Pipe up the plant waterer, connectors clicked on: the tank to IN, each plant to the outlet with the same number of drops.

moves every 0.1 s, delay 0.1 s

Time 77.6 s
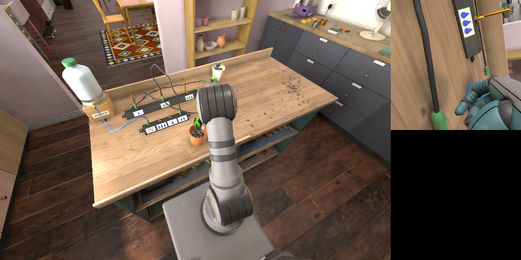C552 R531651404546586521458500591012t514522590i514557591m505536563e514559311 E475552

R500511500
hold
hold
hold
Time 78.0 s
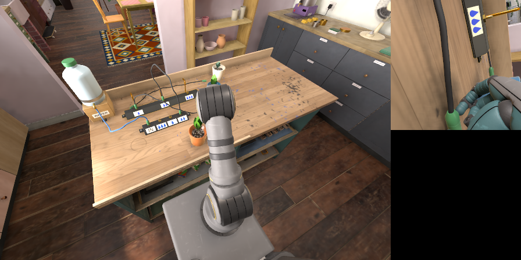C552 R531655404546586522457500590012t514522590i514557591m505536563e514561313 E475552

hold
Rt500504500i500495500
hold
Ri500495500
Rt501502500i501495500
Rt501502500i501495500
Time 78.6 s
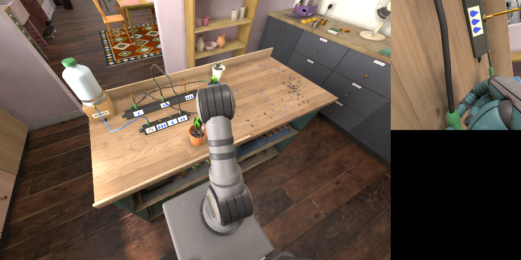C552 R531655404546586522457500590007t514525590i515553591m505536563e514561313 E475552

Rt500502500i500495500
Rt500502498i500497498
Rt501510494i502490493m500500498
Rt502518489i504483488m500500497
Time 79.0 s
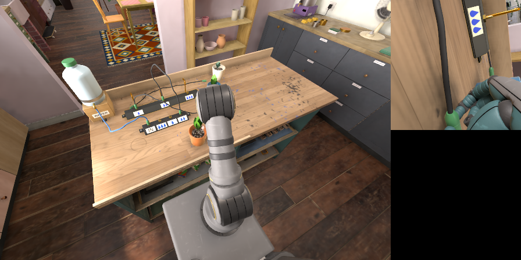C552 R531655404546586522457500590004t515526591i515549592m505536563e514561313 E475552

Rt502520488i504482487
R501499500t503522487i505480486m500500497
R501497500t502518490i504483490
R500492500t501514493i502487493m500500497
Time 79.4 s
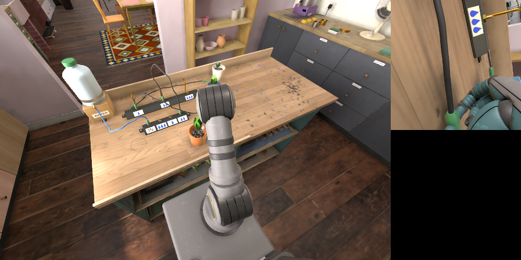C552 R531655404546586522457500590003t515527590i515549591m505536559e514561313 E475552

R500485500t501510495i502490495
R500480500m500500497
R500477500i501490494
R500479501
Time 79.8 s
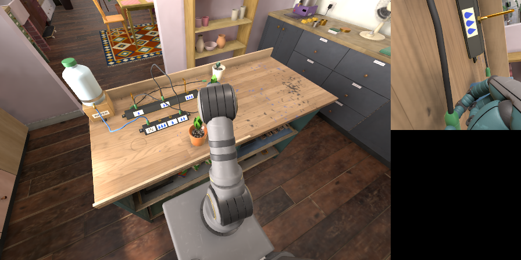C552 R531652404546586522457500590003t515527591i516549592m505537556e515559312 E475552

R500483500m500501498
R500489501
hold
hold
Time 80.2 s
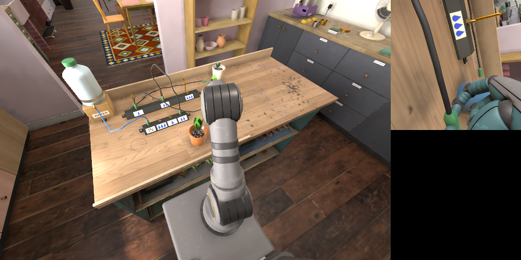C552 R531646404546586522457500590003t514527590i519548592m505537554e517557309 E475552

hold
hold
hold
hold
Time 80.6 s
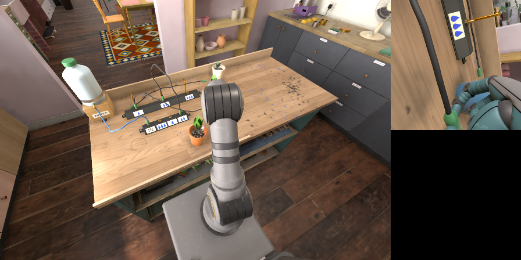C552 R531645404546586522457500590003t514527590i519548592m505538553e517557309 E475552

R500499500
R500498500500501501500t503510496m500500499
R499497500501502503500
R497494500503503506500
R495490500505505509500
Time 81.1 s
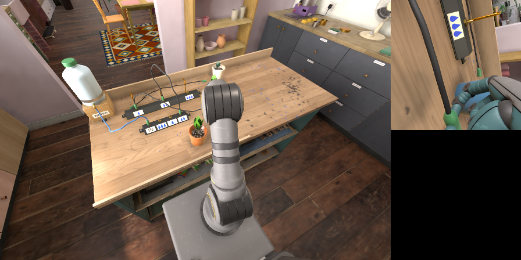C552 R531645404545587522457499591003t515527590i519548592m505538553e517556309 E475552

R492486499506507512500
R490483499507509515500
R488480499509511518500
R488479499510512519500
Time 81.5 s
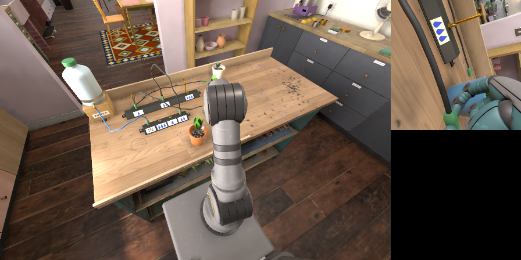C552 R528641404536590524464489593003t515527590i519548592m505537552e518555306 E475552

R487479499510512520500
R488479499510512520500t503511495i498490493
R487479499510512520500
R487478498510512520500
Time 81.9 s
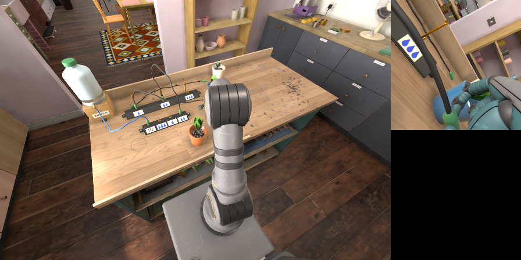C552 R524635404520593531481473594003t515527590i519548592m505537552e518552302 E475552

R486479497510512520500
R485479496509512520500
R484479496510512520500
R483479495509512520500
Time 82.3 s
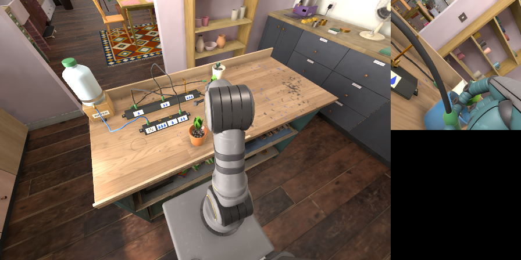C552 R520629404506592538498462592003t516527590i519548592m505537552e518550297 E475552

R482480494510512520500
R482480493509512519500t504511495
R481482492509513520500
R480483491509513520500
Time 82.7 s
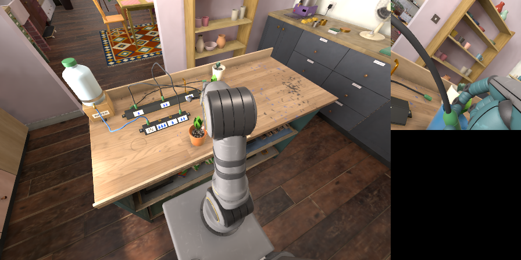C552 R514622402492587548519454587003t516527590i519548592m505537552e517548292 E475552

R479486488508513520500
R477489484508513520500
R474493480507513520500
R472496477506513520500
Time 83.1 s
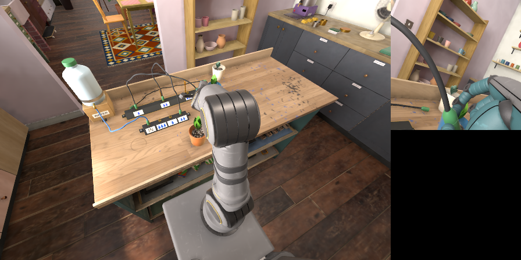C552 R507616399481579558542453578003t518527590i519548591m505537552e516546288 E475552

R470499475505513520500
R469501473505513520500
R465504470505513521500
R462507469505514521500
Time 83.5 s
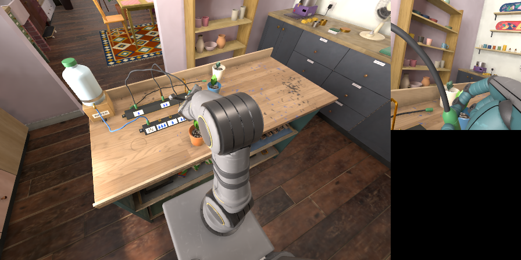C552 R498615392474570567562459567003t518527590i519548591m505537552e515545285 E475552

R460513470503514520500
R459519474502515519500
R461526482501516518500
R463532491500517517500
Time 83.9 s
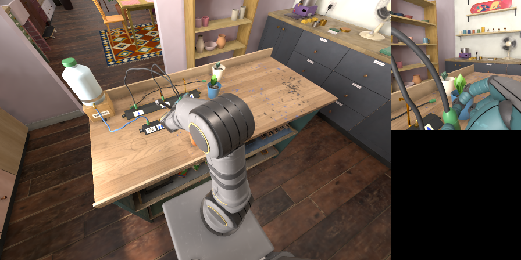C552 R484618382470559575581474553003t518527590i519548591m505537552e511546285 E475552

R468538501499517516500
R473542509498516514500
R479540514498515512500
R484535516498513509500
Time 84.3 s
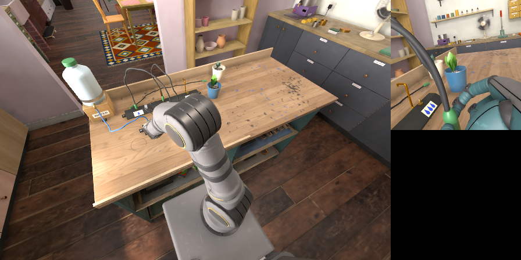C552 R474627380473554580592488538003t518527590i519548591m505537552e499553292 E475552

R489526513499509507500
R493517510499506504500
R497509506
R499504503
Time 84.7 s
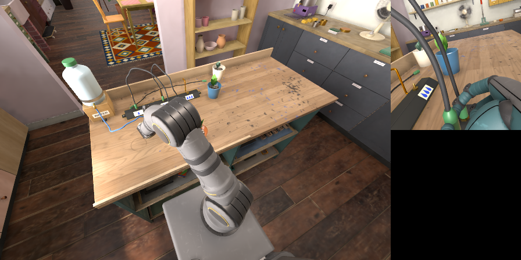C552 R469638385479553583597499525003t518527590i519548591m505537552e491561299 E475552

R500501501500500501500
hold
hold
hold
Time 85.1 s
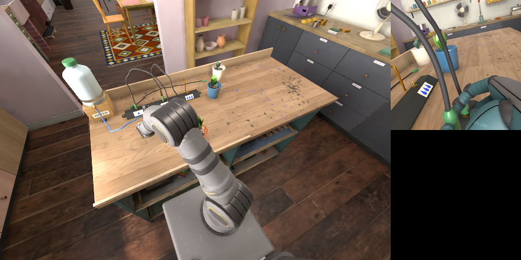C552 R468639385480553583597500524003t518527590i519548591m505537552e491562300 E475552

R501502501
R501504500
R501509500
R501511500
R501512500
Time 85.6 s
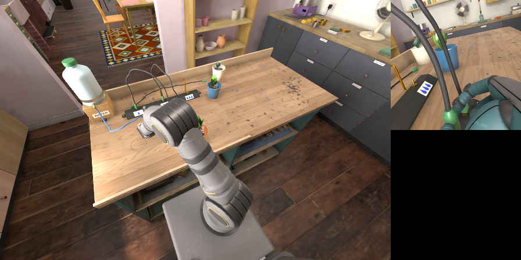C552 R468641385480553583597500524003t518527590i519548591m505537552e490562300 E475552

R500512500
R500511500
R500511500
R500510500
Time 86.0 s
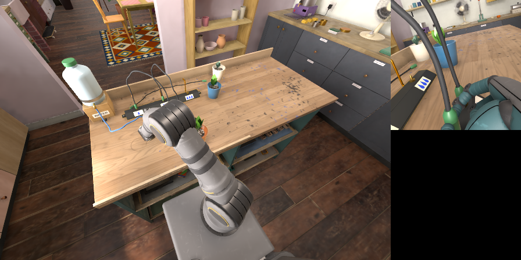C552 R468645385480553583597500524003t518527590i519548591m505537552e488564301 E475552

R500511500i499489493
R500510500t500513494i499487492
R500509500t500515492i500486490
Rt500517491i502485490
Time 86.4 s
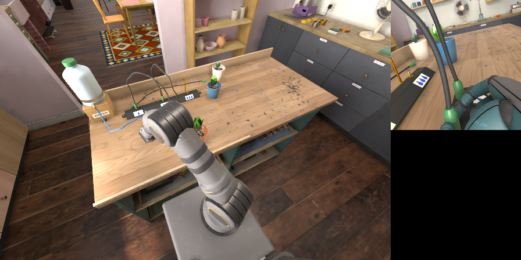C552 R468647386480552583597500524003t519527590i517548591m505537552e487566302 E475552

Rt500519489i503483488
Rt500521488i503481487
hold
Ri504482487
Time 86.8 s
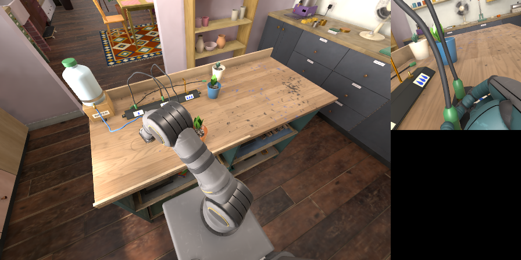C552 R468647386480552583597500524003t520528590i516548591m505537552e487566302 E475552

hold
R498507499
R496510499
R495511498
Rt498520487i504481486
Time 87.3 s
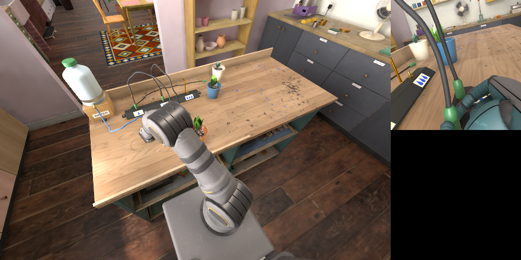C552 R468647386480552583597499524002t520528590i516548591m505537552e487566303 E475552

R496507499
R496500499
R497497499
hold
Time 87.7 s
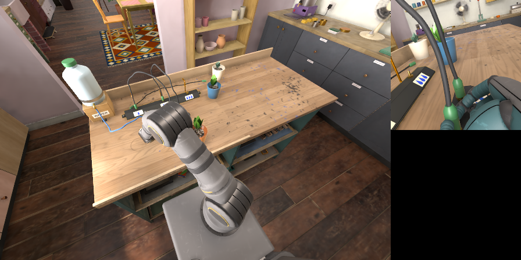C552 R468648386480552583597500524002t521529590i516549591m505537552e486566303 E475552

hold
hold
hold
R495503498
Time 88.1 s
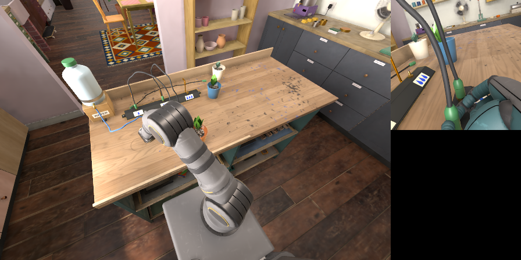C552 R468647385480553583597500524002t519529590i515549592m505537552e487566302 E475552

R493506497
R493507497
hold
hold
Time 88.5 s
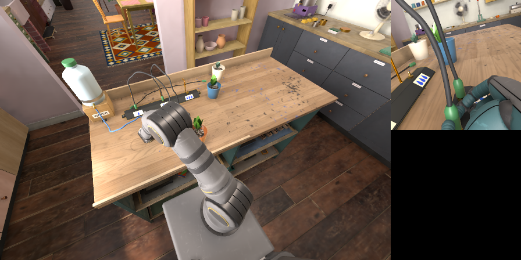C552 R467647385480552583597500523001t520530590i516550592m505537552e486566302 E475552

hold
R497503499
R500500500t499514492i503483490
R501499500t499505497i501493497
Rt500499500i500501500
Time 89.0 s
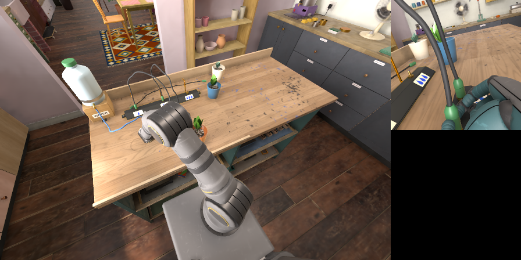C552 R467647385480552583597500524001t520530590i516550592m505537552e486566302 E475552

Rt500499500
Rt501498500i500502500
Rt501498500i500502500
Rt499494501i499505500m500500502
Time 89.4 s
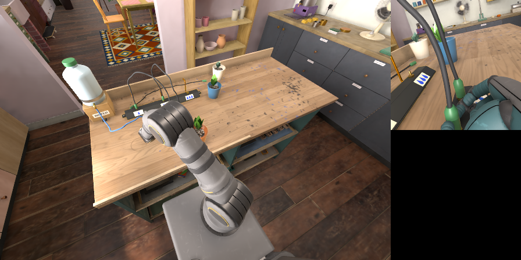C552 R468647385480553583597500524004t520528590i515552592m505537552e487565302 E475552

R501500501t497494500i499505499m500500505
Rt496496500m500499507
Rt496499500i499501500m500499506
Rm500500505
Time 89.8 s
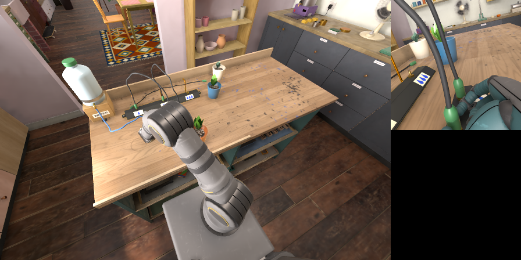C552 R468647385480553583597500524012t517522590i515557591m505537557e487566302 E475552

R501499498m500500503
R502497495
R503494490
R505490486501499501500
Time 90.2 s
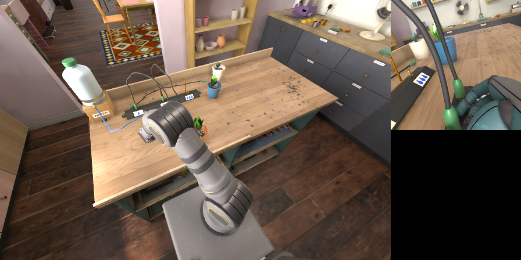C552 R468647385480553583597500524012t515522590i514557592m505536562e488565302 E475552

R506482483502498501500
R508473482503495502500
R510462483505492503500
R510452486507489505500
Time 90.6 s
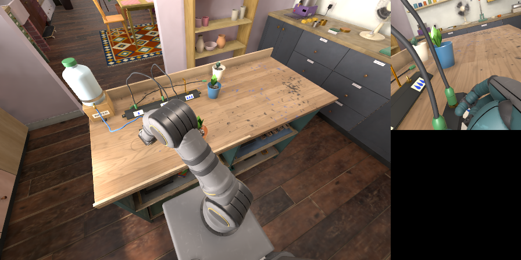C552 R470642380477551583597500526012t515522590i514557592m505536562e491560298 E475552

R510444491508487505500
R509439495509485505500
R508436498509483504500
R506435500509482502500
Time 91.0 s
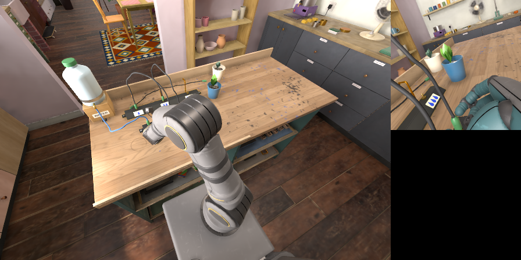C552 R472625376464543583592503539012t515522590i514557592m505536562e502550288 E475552

R503437502509481499500
R501440504508481497500
R499447505507483496500
R499455505506486496500
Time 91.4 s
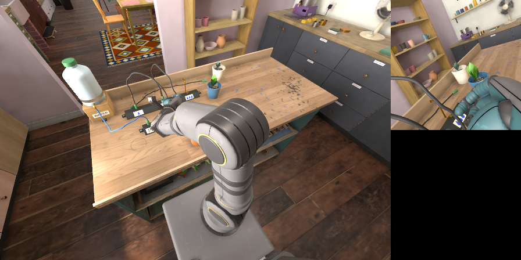C552 R472605376447535577582499557012t515522590i514557592m505536562e517544278 E475552

R499467504504490497500
R499478503503493498500
R500488502501496499500
hold
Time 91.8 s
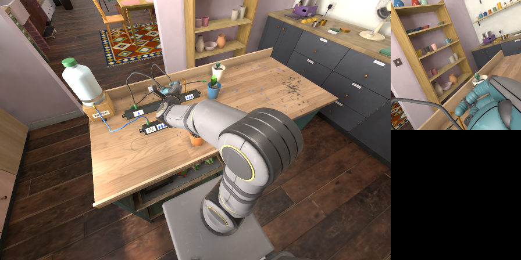C552 R472593377438533571574493567012t515522590i514557592m505536562e524543272 E475552

R500498501
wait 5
R501500502
hold
hold
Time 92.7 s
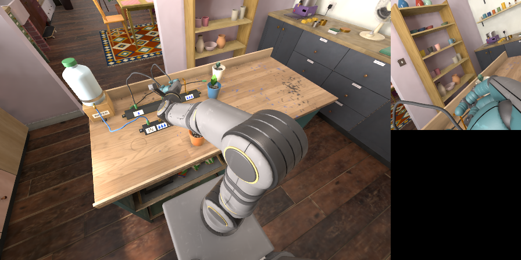C552 R471591377437533570573492568012t515522590i514557592m505536562e525543272 E475552

hold
hold
B501496500
B505485500
B510469500
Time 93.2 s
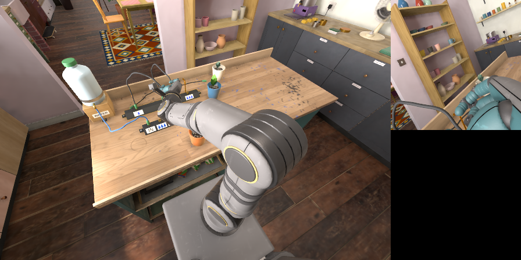C552 R472591378437533571573492568012t515522590i514557592m505536562e525543272 E475552

B514456500
B515449500
B515451500
B512461500
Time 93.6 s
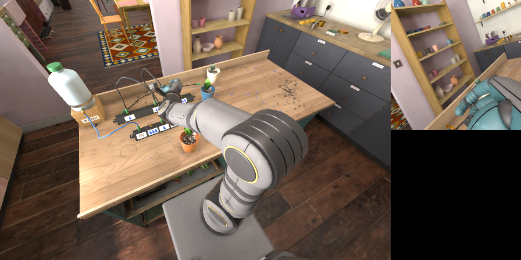C552 R469596390437533570572492569012t515522590i514557592m505536562e522548284 E475552

B507476500
hold
hold
B500500500
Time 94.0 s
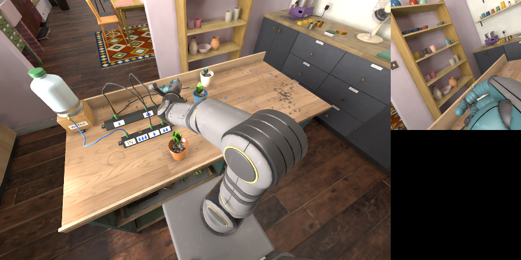C553 R468594380437533570573492568012t515522590i514557592m505536562e520546274 E475552

B501498500
R501500502500500500500 B502496500
B502495500
B502494500
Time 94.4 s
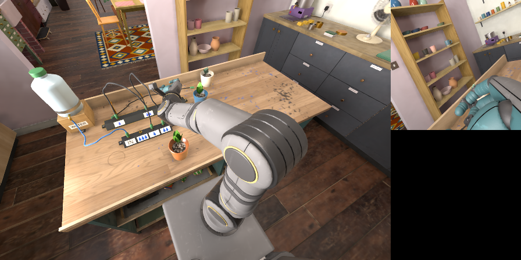C552 R473596385437533571573492568012t515522590i514557592m505536562e526547279 E475552

B502494500
B502493500
B502492500
B502491500
